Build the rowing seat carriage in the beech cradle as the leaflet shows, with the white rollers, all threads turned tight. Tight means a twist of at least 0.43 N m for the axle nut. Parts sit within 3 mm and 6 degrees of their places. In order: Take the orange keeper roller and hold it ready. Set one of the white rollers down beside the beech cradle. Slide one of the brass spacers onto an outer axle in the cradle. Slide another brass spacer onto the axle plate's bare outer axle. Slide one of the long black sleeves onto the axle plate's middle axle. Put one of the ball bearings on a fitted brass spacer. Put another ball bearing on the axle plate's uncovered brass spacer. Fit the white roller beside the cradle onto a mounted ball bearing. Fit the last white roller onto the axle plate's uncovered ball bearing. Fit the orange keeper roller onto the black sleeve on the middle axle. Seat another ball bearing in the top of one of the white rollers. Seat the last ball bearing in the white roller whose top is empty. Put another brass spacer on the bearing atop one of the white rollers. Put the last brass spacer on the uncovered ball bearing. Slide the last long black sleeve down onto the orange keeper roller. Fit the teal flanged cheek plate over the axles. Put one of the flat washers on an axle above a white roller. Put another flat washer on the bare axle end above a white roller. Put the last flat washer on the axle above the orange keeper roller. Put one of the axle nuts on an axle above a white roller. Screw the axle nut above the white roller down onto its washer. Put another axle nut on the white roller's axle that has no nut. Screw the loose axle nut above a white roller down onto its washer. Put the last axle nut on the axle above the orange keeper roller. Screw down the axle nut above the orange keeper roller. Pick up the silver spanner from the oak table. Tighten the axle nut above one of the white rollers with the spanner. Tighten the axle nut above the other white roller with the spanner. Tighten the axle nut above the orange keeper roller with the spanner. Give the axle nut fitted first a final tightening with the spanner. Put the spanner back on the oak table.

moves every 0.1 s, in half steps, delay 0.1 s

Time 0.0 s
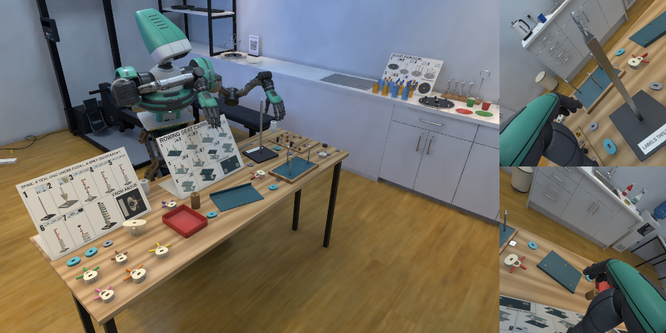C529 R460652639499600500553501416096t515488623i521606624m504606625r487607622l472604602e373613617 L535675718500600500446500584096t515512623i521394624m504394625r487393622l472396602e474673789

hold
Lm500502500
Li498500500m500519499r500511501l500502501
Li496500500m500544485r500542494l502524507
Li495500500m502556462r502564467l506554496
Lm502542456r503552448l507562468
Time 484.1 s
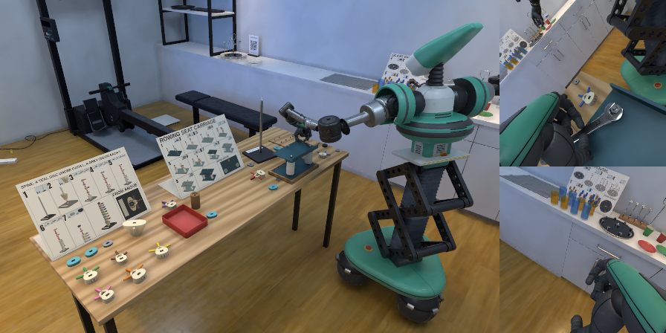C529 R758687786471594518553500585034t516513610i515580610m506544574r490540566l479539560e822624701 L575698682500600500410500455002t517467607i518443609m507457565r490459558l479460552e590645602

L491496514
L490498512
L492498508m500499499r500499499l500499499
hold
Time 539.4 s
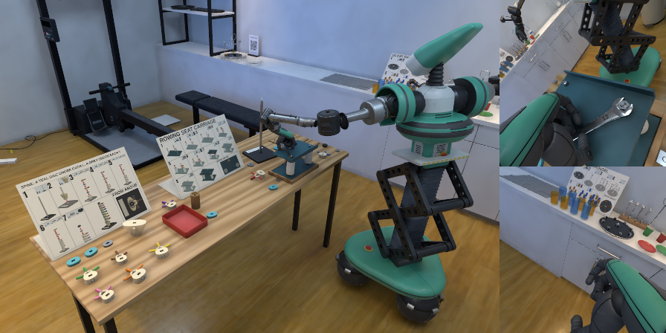C529 R758687786471594518553500585034t516513610i515580610m506544574r490540566l479539560e822624701 L550699657501600500404501471005t517466605i518435607m507457574r490460566l478461559e588638603

Lt500501500
Lt500502500
L500500498t500502501
L500500492t500502501
L501500486500500502500t501502501
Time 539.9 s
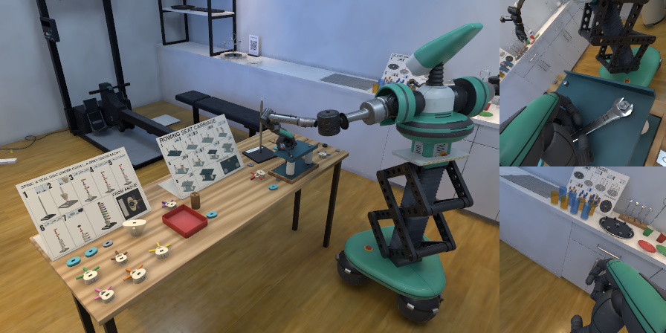C529 R758687786471594518553500585034t516513610i515580610m506544574r490540566l479539560e822624701 L550699657501600500404501471007t517468606i518435607m507457574r490460566l478461559e588638603

L503500482t501502501
L503500482i500500501
L502502488
Lt500501500
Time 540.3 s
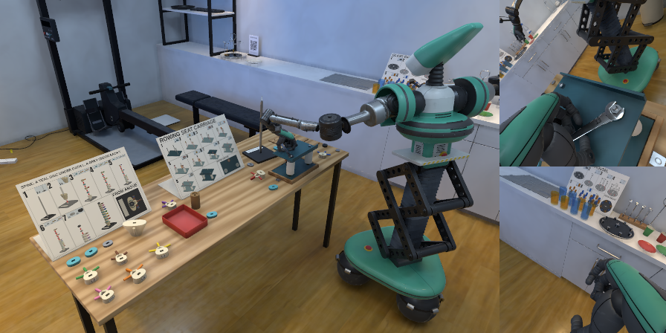C529 R758687786471594518553500585034t516513610i515580610m506544574r490540566l479539560e822624701 L551699653500600500404500471009t518470607i518435608m507457574r490460566l478461559e590642600

L500504498500500500500
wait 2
L498500498
Lt500497500i500502501
L498500498t500495500i501505500
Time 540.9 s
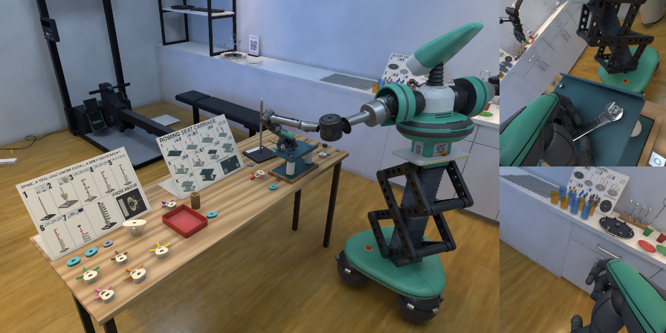C529 R758687786471594518553500585034t516513610i515580610m506544574r490540566l479539560e822624701 L551699653500600500404500471009t518471606i518436608m507457574r490460566l478461559e590642600

hold
Lt500497500i501505500
Li500505500
Lt500503500i499500500
